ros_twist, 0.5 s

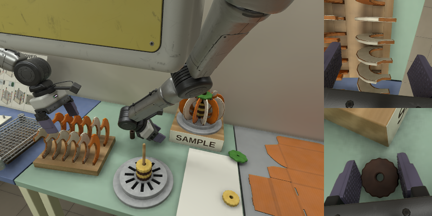R 401 -17 39, 44 -62 -64, -82 -58 -1, 52. L 180 260 195, 0 -34 -94, -100 0 0, 94. Base. Camera -245 -170 577, 84 19 -52, 25 -97 6

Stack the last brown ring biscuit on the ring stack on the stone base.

right_twist: {linear: {x: -0.128, y: -0.004, z: 0.183}, angular: {x: 0.00, y: 0.00, z: 0.07}}
right_gripper: {position: 0.044}
left_twist: {linear: {x: 0.000, y: 0.000, z: 0.000}, angular: {x: 0.00, y: 0.00, z: 0.00}}
left_gripper: {position: 0.094}
cmd_vel: {linear: {x: 0.000, y: 0.000}, angular: {z: 0.000}}
